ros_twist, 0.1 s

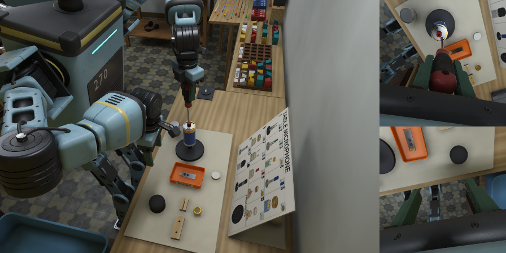R 335 -218 251, 0 -1 -100, 3 -100 1, 74. L 397 -4 336, 0 -1 -100, 79 -61 1, 31. Base. Camera 582 -687 889, -18 68 -71, 97 24 -2

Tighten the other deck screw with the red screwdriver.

right_twist: {linear: {x: 0.000, y: 0.000, z: 0.000}, angular: {x: 0.00, y: 0.00, z: 0.00}}
right_gripper: {position: 0.074}
left_twist: {linear: {x: -0.004, y: 0.003, z: -0.022}, angular: {x: -0.01, y: 0.01, z: 1.34}}
left_gripper: {position: 0.000}
cmd_vel: {linear: {x: 0.000, y: 0.000}, angular: {z: 0.00}}
